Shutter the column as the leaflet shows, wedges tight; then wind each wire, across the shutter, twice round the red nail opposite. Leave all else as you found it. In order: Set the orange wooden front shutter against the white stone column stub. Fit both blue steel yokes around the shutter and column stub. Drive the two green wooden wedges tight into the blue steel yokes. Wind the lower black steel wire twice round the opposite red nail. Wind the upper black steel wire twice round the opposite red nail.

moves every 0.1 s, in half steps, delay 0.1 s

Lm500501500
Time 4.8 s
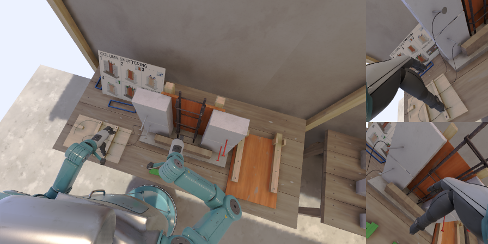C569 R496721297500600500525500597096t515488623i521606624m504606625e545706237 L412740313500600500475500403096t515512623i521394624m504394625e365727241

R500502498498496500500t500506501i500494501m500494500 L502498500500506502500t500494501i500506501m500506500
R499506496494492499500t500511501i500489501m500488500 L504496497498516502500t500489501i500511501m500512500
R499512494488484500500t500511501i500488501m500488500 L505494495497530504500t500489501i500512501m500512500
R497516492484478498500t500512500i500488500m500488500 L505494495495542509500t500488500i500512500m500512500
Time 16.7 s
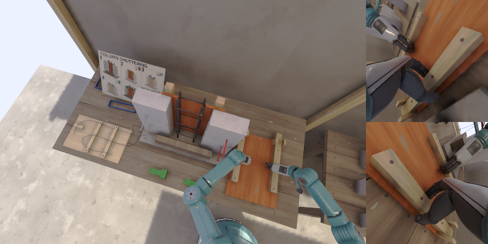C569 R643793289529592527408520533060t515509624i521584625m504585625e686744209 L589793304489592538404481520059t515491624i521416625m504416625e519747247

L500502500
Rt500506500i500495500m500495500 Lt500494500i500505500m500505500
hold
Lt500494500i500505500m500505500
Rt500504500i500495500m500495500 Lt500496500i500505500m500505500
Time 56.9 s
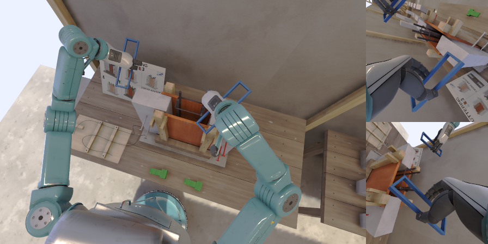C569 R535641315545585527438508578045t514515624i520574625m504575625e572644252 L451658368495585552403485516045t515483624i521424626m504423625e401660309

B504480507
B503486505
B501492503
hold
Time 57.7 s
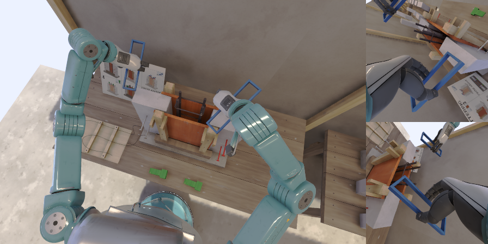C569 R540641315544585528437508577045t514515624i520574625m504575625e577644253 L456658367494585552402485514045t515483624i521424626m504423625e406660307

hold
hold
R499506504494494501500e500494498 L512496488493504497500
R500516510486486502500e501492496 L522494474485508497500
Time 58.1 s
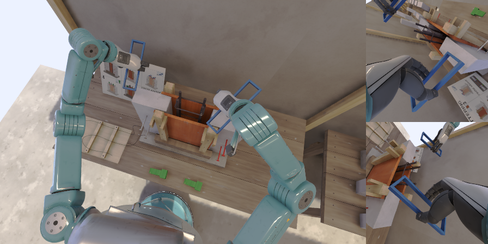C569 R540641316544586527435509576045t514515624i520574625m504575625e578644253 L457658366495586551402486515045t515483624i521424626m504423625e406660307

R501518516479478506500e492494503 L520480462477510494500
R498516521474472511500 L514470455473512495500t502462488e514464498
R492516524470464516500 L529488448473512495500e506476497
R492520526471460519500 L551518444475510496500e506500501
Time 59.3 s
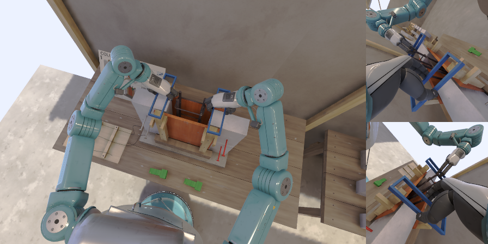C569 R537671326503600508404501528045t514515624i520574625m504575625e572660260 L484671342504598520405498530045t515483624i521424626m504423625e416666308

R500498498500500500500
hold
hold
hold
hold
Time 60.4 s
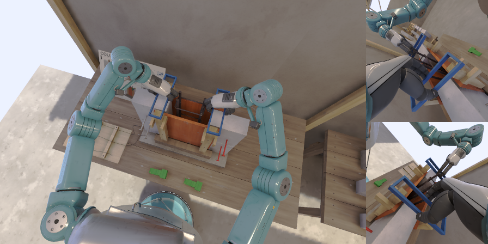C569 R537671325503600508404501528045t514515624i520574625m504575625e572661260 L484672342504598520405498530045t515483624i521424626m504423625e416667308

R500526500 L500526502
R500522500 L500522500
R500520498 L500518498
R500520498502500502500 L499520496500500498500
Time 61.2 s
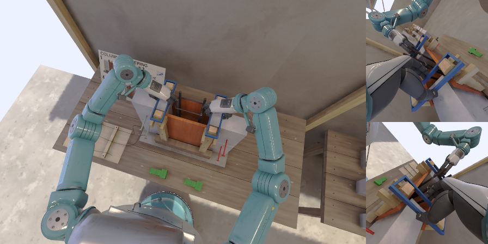C569 R536682325501600508404499529045t514515624i520574625m504575625e576670257 L483682342508598516405503530045t515483624i521424626m504423625e412676307

R501518492504500509500 L497518494498500490500
R501516492502500510500 L495514495496500491500
R501508496501500506500 L495508497
hold
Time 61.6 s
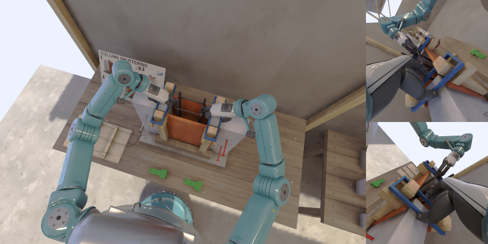C569 R536686324495599510405492529045t514515624i520574625m504575625e578674255 L483686341514598514405510529045t515483624i521424626m504423625e410680306

hold
R498500498500500500500t503530493i501480495m500489497 L500500498t502471493i500519496m500511497
Rt501510499i501493499m500496499 Lt501490499i500507499m500504499
Rt500499500i500501500m500501500 Lt500501500i500499500m500499500
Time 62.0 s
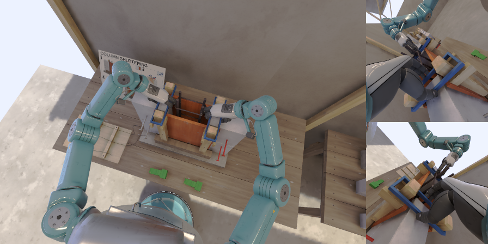C569 R536687324494599511405491529045t514514624i520574625m504575625e578675255 L483687341514598514405510529045t515484624i521424626m504423625e410680306

R499498496t500499500i499502500 Lt500501500i500499500m500499500
Rt500499500i499502500m500503500 Lt500501500i500498500m500498500
Rt500499500i499502500m500503500 Lt500502500i500498500m500497500
Rt500496500i500505500m500507500 Lt500506500i500495500m500494500
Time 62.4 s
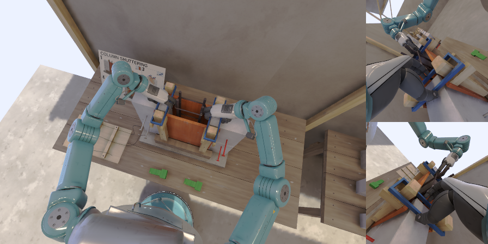C569 R536686323494599511405491529050t514512624i519577626m503576625e578675255 L483687341514598514405510529050t515486625i521421626m504422625e410680306

Rt501495500i501507500m501511500 Lt500507500i500494500m501490500
Rt501498500m501512500 Lt500504500i500497500m501489500
Ri501503500m501512500 Lt501500500m501489500
R496494501t500502500m501512500 L504496497m500489500
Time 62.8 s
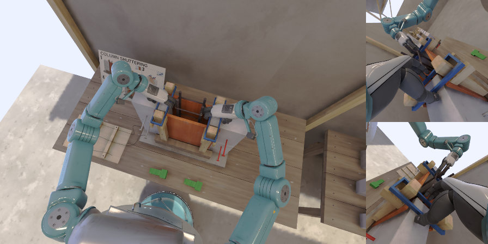C569 R537687323494599510405492529058t515508624i520583626m504580625e578675254 L482687341514598514405509529059t515491625i521416626m504419625e409680306

R496472501i501500500m500512500 L504476497m500488499
R497446496m500512500e497464507 L501454496t500499500m500488499
R502432479e508460499 L492442489502502500500m500489499
R513428457t500497500i500503500m500510499 L478438482m500495500
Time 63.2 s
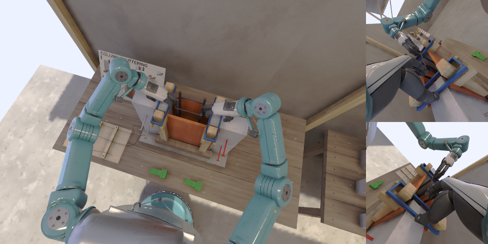C569 R538678322494599510405491530062t515510624i521583626m504590625e579669255 L482679340514598514405510529062t515490625i521416626m504409625e410676307

R522430439501502496500t500493500i500507500m501511499 L462432468
R537440434504508489500t500494500m500502500 L452432462502498500500t500505500i500495500m500498500
R556476441508518476500m500495501 L465446464506488501500t500507500i500493500m500500501
R572508450512528463500m500492501 L484462466512474500500m500503501
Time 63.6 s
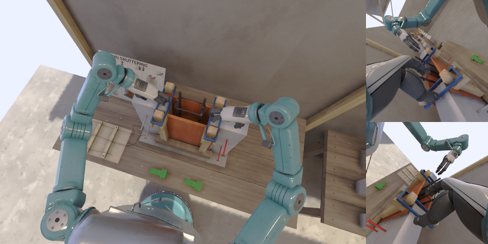C569 R545667310504599514406499535074t515504624i521590626m504596625e587665248 L474666333514598517404509526069t515493625i521412626m504406625e405671307

R575520454513532459500 L498468468519464492500
R565516458514530463500 L503470469522458488500m500503500
R547510467511522474500 L501474473520462484500
R531506480507514482500 L500480480517470483500
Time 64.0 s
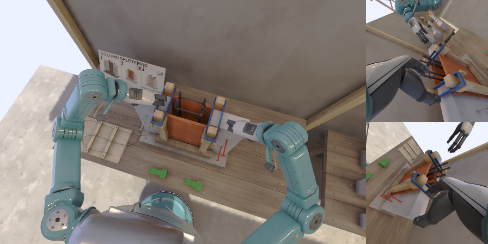C569 R560670301532593520418517555072t515504624i521590626m504591626e596665236 L474659328514593535401514500072t515497625i521410626m504410626e398671305

R515504491504508491500 L501486486512480486500
L501490492506488489500
R500500500 L499494496503494493500
hold
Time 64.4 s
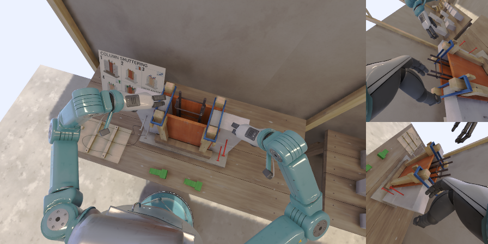C569 R562670300537591520421519558072t515504624i521590626m504591626e597665234 L474657326517589542403523491072t515497625i521410626m504410625e395673305

hold
L500500500
hold
B497499500
B487497500
B473494500
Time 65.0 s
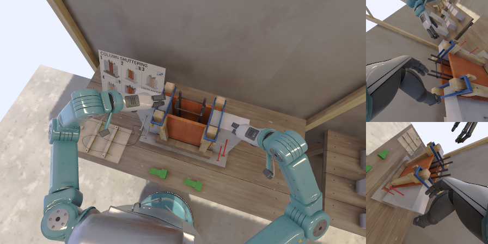C569 R562671299537591520421519558072t515504624i521590626m504591626e597665232 L474657325517589542403523491072t515497625i521410626m504410625e395673302

B460491499
B451488499
B445487499
B442486500
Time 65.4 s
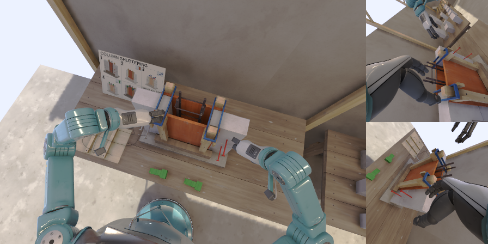C569 R561670280537591520421519558072t515504624i521590626m504591626e595665210 L473657306517589542403523491072t515497625i521410626m504410625e394673281

B444487500
B449488500
B457490499
B468492499
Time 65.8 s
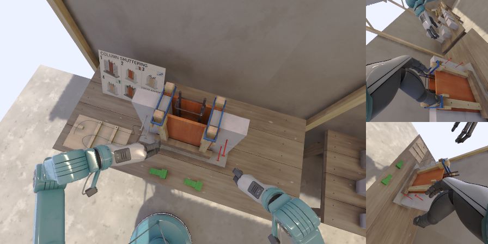C569 R559670254537591521421519558072t515504624i521590626m504591626e594665186 L471657280517589543403523491072t515497625i521410626m504410625e392673258

B481495500
hold
hold
hold
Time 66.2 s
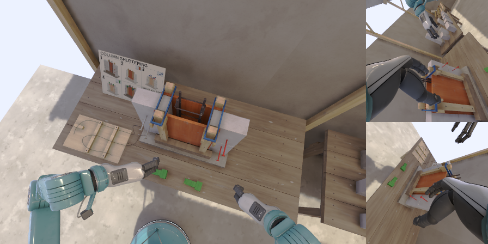C569 R559670247537591521421519558072t515504624i521590626m504591626e593665181 L470657273517589543403523491072t515497625i521410626m504410625e392673253

hold
hold
hold
hold
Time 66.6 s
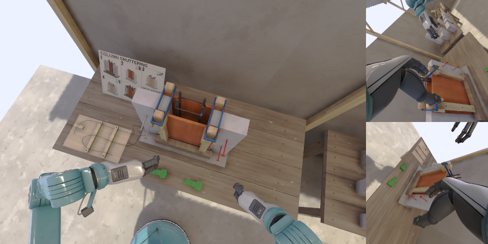C569 R559670248537591520421519558072t515504624i521590626m504591626e593665182 L470657274517589542403523491072t515497625i521410626m504410625e392673253

hold
hold
R494520503499508504500 L502522502494492499500
R489544508500518510500 L503548506485482497500
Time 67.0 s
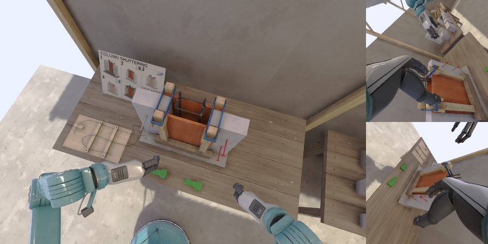C569 R559671248537591520421519559072t515504624i521590626m504591626e593666181 L471657274517589542403523491072t515497625i521410626m504410625e392673253

R484570511499530514500 L505578507477470496500
R480588514497538519500 L508598509471462495500
R477604517498544523500 L510616510467454496500
R475612517500546522500 L510624512467450498500
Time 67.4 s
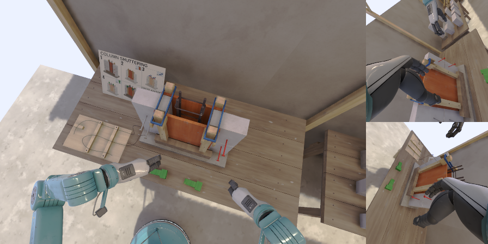C569 R555687250529595511435511575072t515504624i521590626m504591626e594676179 L472675275512595529409522464072t515497625i521410626m504410625e391684250

R473614517500546520500 L510626512469448500500
R472614515500544520500 L510624510474448503500
R472614515500544520500 L512626510478452504500
R474614515499542518500 L512626510483456507500
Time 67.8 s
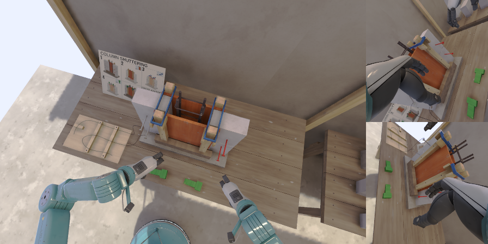C569 R548711253516599503463504593072t515504624i521590626m504591626e591689176 L474702277503599510429510430072t515497625i521410626m504410625e394696246

R473614517501540516500 L510626508487460508500
R473614517503538516500 L510626508494462509500
R472614515503538516500 L509628506498468509500
R472616513501536514500e462560495 L509628506499474508500
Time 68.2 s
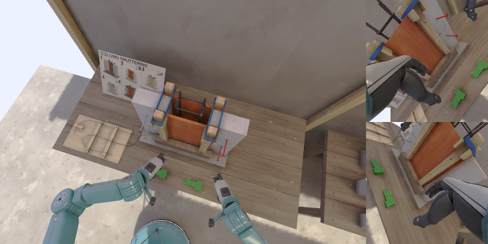C569 R542735257504600500491501600072t515504624i521590626m504591626e584703175 L476729278496600502453500412072t515497625i521410626m504410625e399707241

R472616513502534512500e458558495 L507628505499478508500
R472614515502532512500e452558493 L507626505501480508500
R472614515505528513500e446556492 L507626505503484508500
R472614513504526511500e444554492 L507626505505488507500
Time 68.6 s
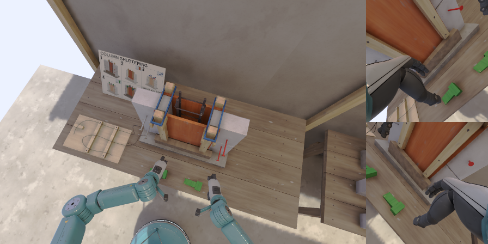C569 R536760260494600501515500599072t515504624i521590626m504591626e574715174 L477756279489599501468497405072t515497625i521410626m504410625e405716234

R474612513504524511500e442550496 L507624503505492505500
R476604515502522512500 L507618503505492505500
R482580512504516509500 L505592503505494503500
R487554506503510506500 L502564502504498501500
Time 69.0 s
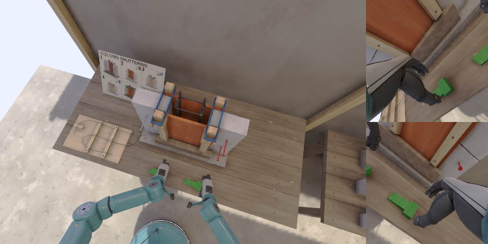C569 R530783263486599504532501595072t515504624i521590626m504590626e563724173 L478782280485599503474499403072t515497625i521410626m504410625e412722228

R494528503 L500532502
R498510502500502500500
hold
hold
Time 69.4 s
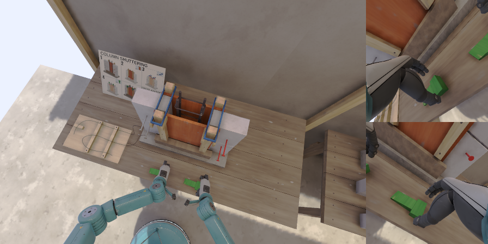C569 R529788263485599506535500594072t515504624i521590626m504590626e560725174 L478788280484599504475500403072t515497625i521410626m504410625e413723227

hold
hold
hold
R500498502 L502500502
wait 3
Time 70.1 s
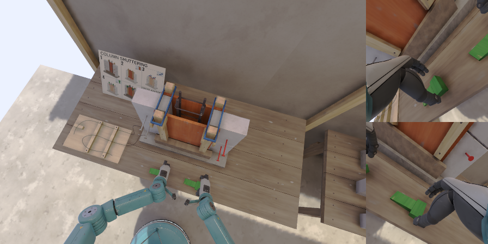C569 R529788264485599505535500594072t515504624i521590626m504590626e560725174 L478788281484599504475500403072t515497625i521410626m504410625e413723227

R500518500 L500518500500498500500
R502536500 L500536500
R502544498 L500544498e515502495
R502538498 L500538498
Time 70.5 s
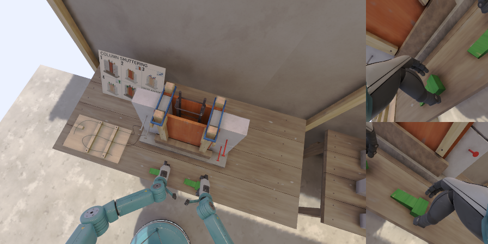C569 R529794264485599505535500594072t515504624i521590626m504590626e558726174 L478794280484599504475500403072t515497625i521410626m504410625e416724226

R500522498 L500522500
R500508500
hold
Rt500503500i500498500m500497500 Lt500498500i500501500m500503500
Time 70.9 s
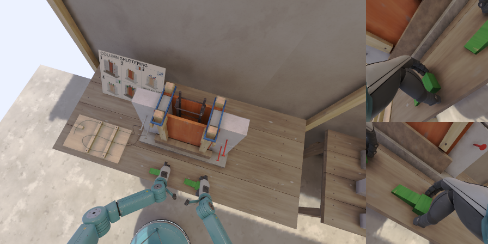C569 R529797263485599505535500594072t515504624i521590626m504590626e557726174 L478797280484599504476500403072t515497625i521410626m504410625e417724226

Rt500505500i500496500m500495500 Lt500496500i500503500m500505500
Ri500496500m500495500 Lm500505500
Rt500505500i500496500m500495500 Lt500496500i500503500m500505500
Rt500504500i500496500m500495500 Lt500496500i500503500m500505500
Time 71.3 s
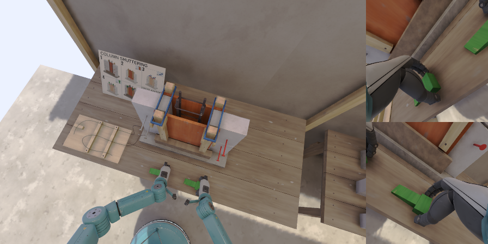C569 R529796263485599506535500594062t515508624i521586626m504585626e557726174 L478797280484599504476500403064t515493625i521412626m504415626e417724226

Rt500504500i500496500m500495500 Li500503500m500505500
Rt500504500i500495500m500495500 Lt500496500i500503500m500505500
Rt500504500i500495500m500495500 Lt500496500i500504500m500505500
Rt500504500i500495500m500494500 Lt500496500i500504500m500505500
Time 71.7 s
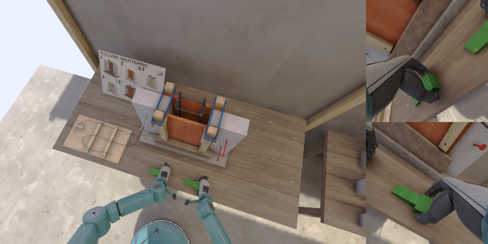C569 R529796263485599506535500594052t515513624i521580626m504579626e557726174 L478797280484599504476500403055t515489625i521416626m504421626e417724226

Rt500504500i500495500m500494500 Lt500496500i500504500m500505500
Rt500499500i500495500m500499500 Lt500496500i500504500m500505500
Ri500495500 Lt500501500i500505500m500501500
Rt500506499i500496499m500497499 Li500505500
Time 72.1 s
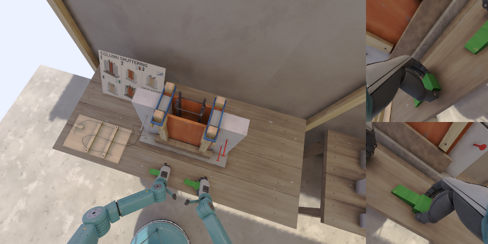C569 R529796263485599506535500594048t515513625i521576626m504576626e557726174 L478797280484599504476500403049t516487625i521421626m504424626e417724226

Rt501523497i500488498m500492498 Li501506500
Rt503536491i499480495m500487496 Li501506500
Rt504539489i499477494m500486496 Li500506500
Rt504539488i499475493m500484496 Lt500491499i500505499m500503499
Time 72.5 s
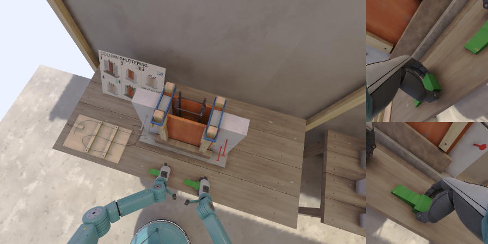C569 R529797263485599505535500594044t515516624i521575625m504575625e557726174 L478797280484599504476500403048t515489625i521427626m504424626e417724226

Lt501475496i499513497m500508498
Rt503538488 Lt503462490i499521493m500512496
Lt504461489i499524492m500513496
R500496500 L500496500t504461489i499526492m500515496
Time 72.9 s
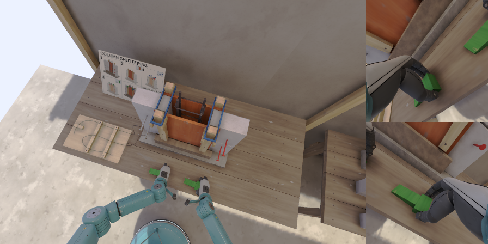C569 R529796263485599506535500594044t515516624i521575625m504575626e557726174 L478797280484599504476500403044t515485624i521427625m504426625e417724226

R500480500 L500480500
R500460500 L500462500i499526492
R500448500 L500448500
R500446500e525486502 L498444500
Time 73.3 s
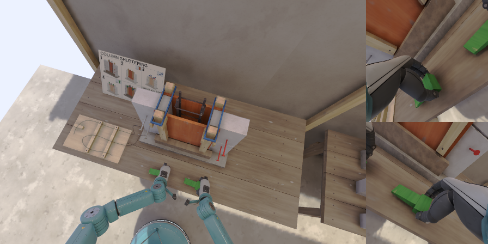C569 R529789263485599506535500594043t515516625i521575625m504575626e559725173 L479790280485599504475500403044t516486625i520428625m504427625e414723227

R500452500 L500452502
R500462500 L500464500
R500478500 L500478500
hold
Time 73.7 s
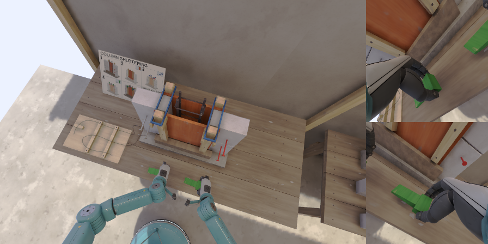C569 R529781263485599506535500594043t515516625i521575625m504575626e563723174 L478782280485599504476500403043t516486625i520428625m504427625e412722228

hold
Lt502460488
hold
R498488502503496495500 L498488500501496496500
R496468503506490489500 L496466503506490489500
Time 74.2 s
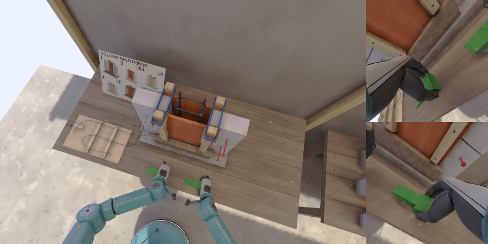C569 R529781263485599506535500594043t515516625i521575625m504575626e563723174 L478781280485599504476500403043t515486624i520428625m504427625e411722228

R493440505510482480500 L491440506512484479500
R489414506515476469500 L485416507517476470500e455498498
R485396509517470462500 L483396509520472464500
R486386511521466460500e527466526 L482384511523468461500
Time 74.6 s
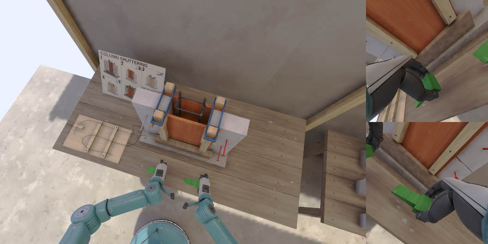C569 R528767265502599514519486597043t515516625i521575625m504575626e567720176 L477767282501599513491513401043t515486624i520428625m504427625e403722227

R488380512521466458500e530460529 L480380514523466459500
R490378512521466458500e526456532 L478378514523466459500
R490376514520466456500e526454532 L477376517523466459500
R493376516520464456500e527448534 L477374518525468459500
